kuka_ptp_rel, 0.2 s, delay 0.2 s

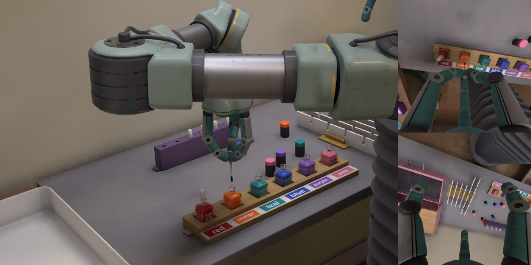R joints 108 32 -80 106 -117 131 121, 433 -129 300, 0 0 -100, 0 100 0, 142, tips 0 -82 147, 71 41 147, -71 41 147. L joints 102 71 -101 131 -120 107 -13, 355 328 132, 0 0 -100, 78 -63 0, 4, tips 0 11 145, 8 -5 145, -8 -4 145. Torso joints 308. Base. Camera -531 749 616, 85 -34 -41, -40 -91 -6

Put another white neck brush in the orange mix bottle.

L: PTP_REL {A1 -2.51, A2 0.02, A3 -0.63, A4 0.03, A5 -1.47, A6 -2.38, A7 1.28}
L: GRIP(0.0)
L: SET_index({index_x 1.0, index_y -0.9, index_z 1.0})
